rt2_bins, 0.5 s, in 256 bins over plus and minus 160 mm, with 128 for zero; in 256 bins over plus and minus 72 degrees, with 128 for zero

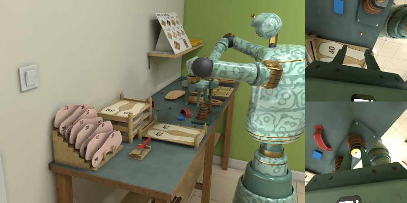R 400 -119 102, 0 0 -100, -69 -73 1, 25. L 430 138 143, 0 0 -100, -100 1 0, 52. Base. Camera 41 1692 645, 35 -89 -30, -93 -38 2

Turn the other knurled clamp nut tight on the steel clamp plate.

0 128 128 128 128 128 128 171 128 128 128 128 128 128 134 128 128 128
